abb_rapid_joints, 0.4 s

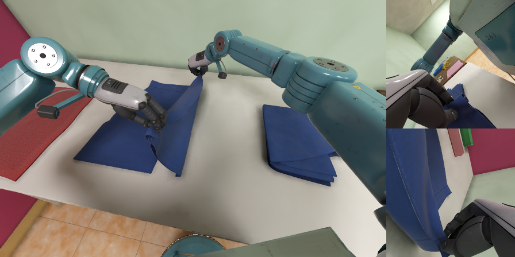R joints 92 16 -83 42 88 -40 -56, 768 -146 905, 48 -22 -85, 40 92 -1, 2, tips 14 38 124, 21 55 125, 4 55 125. L joints 77 38 -59 104 123 -71 -53, 411 40 1000, -14 -37 -92, 33 86 -40, 0, tips 11 -44 121, 18 -56 125, 4 -57 125. Torso joints 241. Base. Head -10 52. Camera 170 -13 1288, 61 -11 -79, -17 -99 0
T_ROB_R: MoveAbsJ [92.1,16.3,-83.0,41.8,87.8,-40.4,-55.6], vmax, fine, tool0;
T_ROB_R: g_MoveTo 2.0;
T_ROB_R: Set_thumb [14.1,38.2,124.0];
T_ROB_R: Set_index [20.6,55.0,125.2];
T_ROB_R: Set_middle [4.3,55.4,125.0];
T_ROB_L: MoveAbsJ [77.3,37.9,-59.0,103.6,122.6,-70.8,-53.0], vmax, fine, tool0;
T_ROB_L: g_MoveTo 0.0;
T_ROB_L: Set_thumb [10.7,-43.9,121.4];
T_ROB_L: Set_index [18.3,-56.5,124.8];
T_ROB_L: Set_middle [4.5,-57.4,125.3];
Set_torso [241.1];
Set_base [0.0,0.0,0.0];
Set_head [-9.9,51.9];

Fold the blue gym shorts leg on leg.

T_ROB_R: MoveAbsJ [92.1,16.3,-83.0,41.8,87.8,-40.4,-55.7], vmax, fine, tool0;
T_ROB_R: g_MoveTo 0.0;
T_ROB_R: Set_thumb [16.6,53.0,118.9];
T_ROB_R: Set_index [19.9,44.9,121.1];
T_ROB_R: Set_middle [4.3,51.0,122.7];
T_ROB_L: MoveAbsJ [77.4,37.9,-59.0,103.6,122.6,-70.8,-52.9], vmax, fine, tool0;
T_ROB_L: Set_thumb [19.2,-67.8,109.4];
T_ROB_L: Set_index [20.0,-36.1,115.6];
T_ROB_L: Set_middle [4.8,-46.9,120.2];
Set_base [0.0,0.1,0.0];
